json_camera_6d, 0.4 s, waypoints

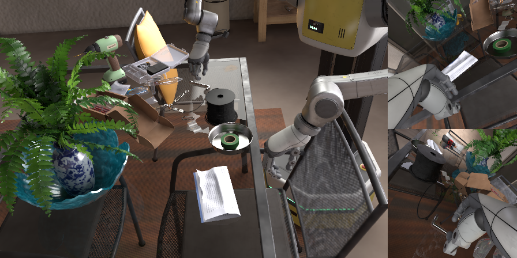R 33 -223 1571, 8 78 62, -51 57 -65, 14, tips 16 30 122, 18 72 123, 7 47 80, -11 43 71. L 241 104 1000, 21 77 61, 98 -20 -8, 17, tips 16 -34 134, 25 -67 136, 7 -67 136, -11 -67 131. Camera 1554, -8 -78 -61
{"right": {"position": [0.033, -0.223, 1.571], "rotation": [0.859, 0.260, -0.442, -0.506, 0.565, -0.651], "gripper": 0.014, "thumb": [0.016, 0.030, 0.122], "index": [0.018, 0.072, 0.123], "middle": [0.007, 0.047, 0.080], "ring": [-0.011, 0.043, 0.071]}, "left": {"position": [0.241, 0.104, 1.000], "rotation": [-0.057, -0.612, 0.789, 0.977, -0.198, -0.083], "gripper": 0.017, "thumb": [0.016, -0.034, 0.134], "index": [0.025, -0.067, 0.136], "middle": [0.007, -0.067, 0.136], "ring": [-0.011, -0.067, 0.131]}}

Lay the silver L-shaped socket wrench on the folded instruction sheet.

{"right": {"position": [0.035, -0.195, 1.592], "rotation": [0.862, 0.250, -0.440, -0.499, 0.570, -0.653], "gripper": 0.014, "thumb": [0.016, 0.029, 0.122], "index": [0.018, 0.072, 0.123], "middle": [0.007, 0.047, 0.080], "ring": [-0.011, 0.043, 0.072]}, "left": {"position": [0.241, 0.104, 1.000], "rotation": [-0.057, -0.612, 0.789, 0.977, -0.198, -0.083], "gripper": 0.016, "thumb": [0.015, -0.034, 0.134], "index": [0.025, -0.067, 0.135], "middle": [0.007, -0.067, 0.135], "ring": [-0.012, -0.067, 0.131]}}
